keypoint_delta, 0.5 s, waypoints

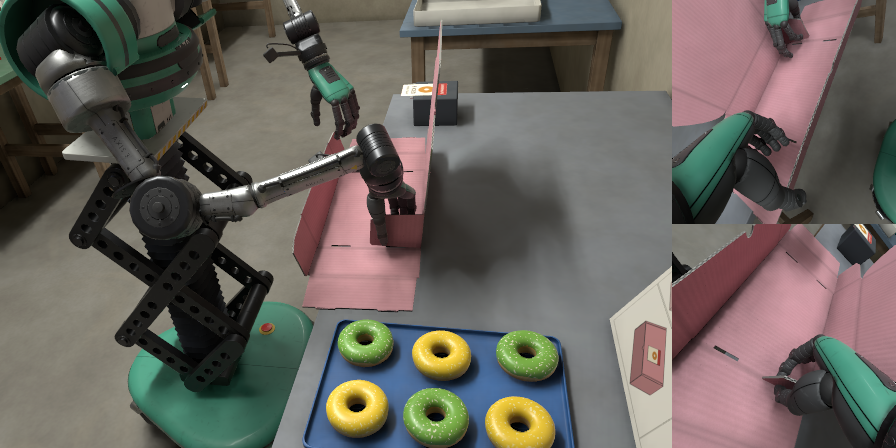R 25 613 840, -3 98 -20, 22 20 96, 24, tips 14 41 123, 21 54 121, 4 108 126, -12 109 120, -28 79 109. L -70 542 1175, -10 99 10, -67 -14 73, 59, tips 15 -4 124, 21 -78 125, 4 -78 125, -12 -78 121, -28 -81 110. Base. Camera 1442, -6 56 82, 99 10 0

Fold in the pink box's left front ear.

R501512503498500507491496478t503512495i500493497m499504500r500500500l500501500 L522554512532507454466492535t503457492i499522496m500515498r500505500l500507500 B500500500
